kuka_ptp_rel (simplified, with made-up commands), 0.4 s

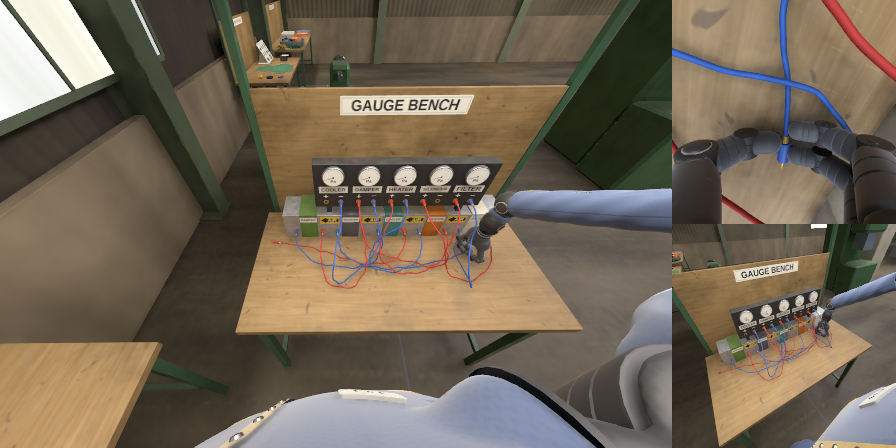R joints 82 70 -121 86 -46 -8 98, 667 -721 1, 13 -10 -99, 98 15 12, 6, tips 0 -14 156, 15 14 157, -15 15 158. Torso joints 919. Base. Camera 134 -22 884, 67 -9 -73, -14 -99 -1

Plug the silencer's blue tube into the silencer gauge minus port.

PTP_REL {A1 0.54, A2 0.57, A3 0.28, A4 0.67, A5 -0.76, A6 -0.19, A7 -0.07}
GRIP(0.0)
SET_thumb({thumb_x 0.0, thumb_y 2.6, thumb_z -0.6})
SET_index({index_x 0.0, index_y -3.2, index_z 0.1})
SET_middle({middle_x 0.0, middle_y -2.5, middle_z 0.3})
